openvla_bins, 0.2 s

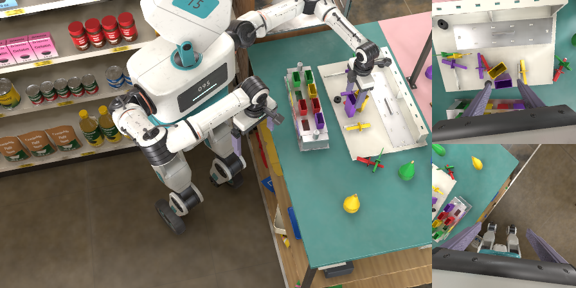R 120 -16 1579, 6 50 86, -76 58 -29, 128. L 530 -181 1933, 5 50 86, 25 83 -50, 74. Base. Camera 1728, -6 -50 -86

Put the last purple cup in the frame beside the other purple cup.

128 128 128 128 128 128 255 128 134 139 128 128 127 146 128 128 128
